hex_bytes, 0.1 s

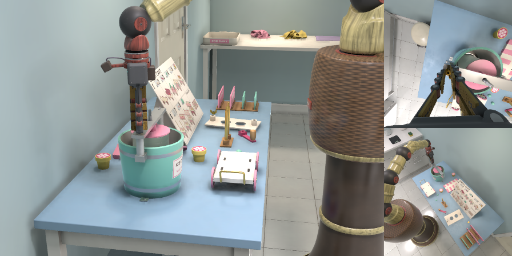R -146 419 1245, 0 100 1, -14 -1 99, 13. Base. Camera 662, 0 33 95, 100 0 0

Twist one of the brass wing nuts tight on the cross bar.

8008008007FE806A93FFF800800800
